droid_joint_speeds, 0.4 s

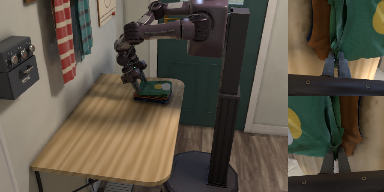R joints 85 11 -118 73 -74 27 61, 408 -72 65, -45 0 -89, 89 -1 -45, 8. L joints 86 11 -119 74 -73 27 61, 406 68 65, -45 1 -89, -89 0 45, 6. Torso joints 817. Base. Camera -3 1570 861, 21 -85 -47, -97 -24 0

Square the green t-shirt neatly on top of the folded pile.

[0.01, 0.01, -0.01, -0.02, 0.00, 0.00, -0.03, 0.94, 0.00, -0.04, -0.01, -0.06, 0.00, 0.01, -0.02, 0.94, 0.000, 0.000, 0.000, 0.000]
